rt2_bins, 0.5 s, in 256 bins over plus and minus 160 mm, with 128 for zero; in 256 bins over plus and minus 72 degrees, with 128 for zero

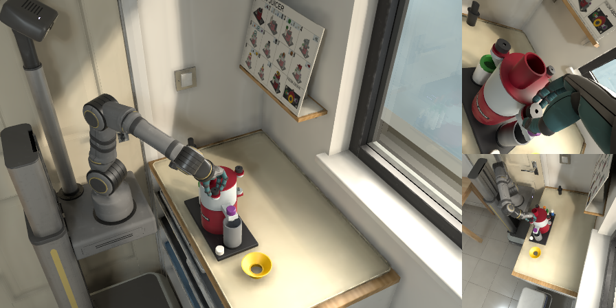R 334 -247 235, 0 0 -100, 92 40 0, 29, tips 13 19 104, 18 61 106, 3 60 105. Base. Camera -64 -1180 1177, 34 70 -62, 90 -44 0

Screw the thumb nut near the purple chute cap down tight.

0 128 127 128 128 128 183 163 128 128 128 128 128 128 129 128 128 128 128 128
